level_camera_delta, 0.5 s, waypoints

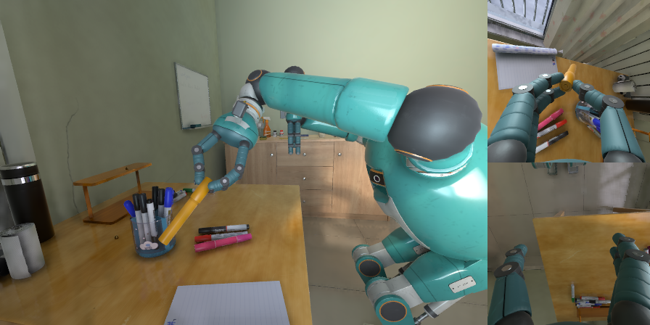R 175 120 777, 1 100 -1, -21 0 -98, 126, tips 0 -75 146, 12 74 147, -12 74 147. L -70 110 374, -47 71 -53, -88 -43 20, 9, tips 0 13 145, 12 -15 147, -12 -12 146. Camera 303, -1 21 98, 100 5 0

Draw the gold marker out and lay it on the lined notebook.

L530553469451556453491t500491496i500510496m500506498
